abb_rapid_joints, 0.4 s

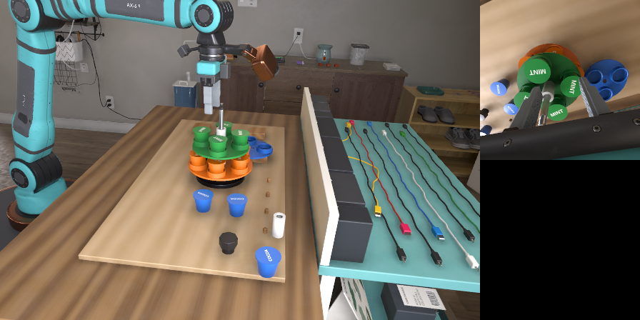R joints 20 13 80 0 87 -8, 745 -252 202, 1 0 -100, 21 98 0, 56. Camera 820 -1137 492, 0 89 -45, 100 2 4
MoveAbsJ [20.3,12.7,80.0,0.1,86.8,-8.4], vmax, fine, tool0;
g_MoveTo 55.5;

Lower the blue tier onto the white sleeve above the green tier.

MoveAbsJ [17.3,11.2,82.4,0.2,85.9,-26.8], vmax, fine, tool0;
g_MoveTo 56.3;
